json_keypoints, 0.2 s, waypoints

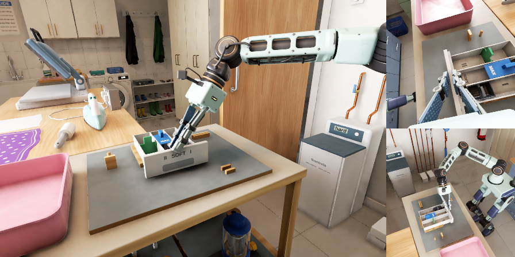R 582 77 100, 9 57 -81, 99 -14 1, 11. Base. Camera 94 332 348, 79 -50 -35, -55 -84 -4
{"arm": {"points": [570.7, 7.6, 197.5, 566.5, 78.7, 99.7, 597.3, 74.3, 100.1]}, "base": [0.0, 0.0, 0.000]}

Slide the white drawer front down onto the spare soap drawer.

{"arm": {"points": [570.6, 7.6, 192.5, 571.9, 78.0, 94.7, 592.0, 75.1, 95.0]}}
